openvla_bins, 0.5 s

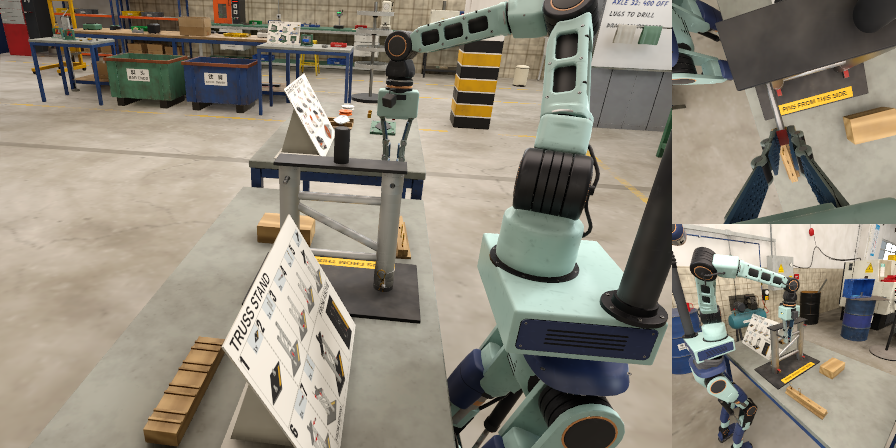R 142 -149 1213, -4 93 37, -99 -8 9, 14. Base. Camera 671, 4 -91 -42

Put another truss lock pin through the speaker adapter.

124 142 98 128 128 128 0 128 128 128
